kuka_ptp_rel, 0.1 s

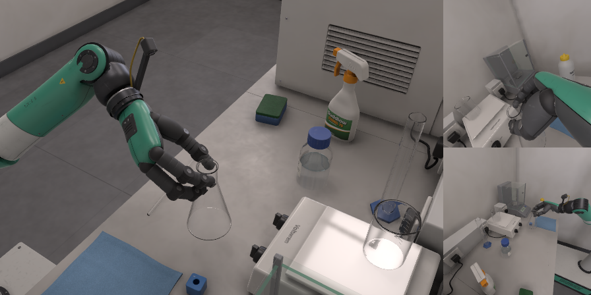R joints -46 -2 126 -52 -86 114, 562 229 202, 73 36 -58, 44 -90 0, 29, tips 20 31 153, 30 80 155, 6 81 154. Camera 887 -217 727, -41 64 -65, 84 54 0

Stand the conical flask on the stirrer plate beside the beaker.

PTP_REL {A1 1.42, A2 2.97, A3 -0.62, A4 0.86, A5 -0.82, A6 -2.40}
GRIP(14.3)
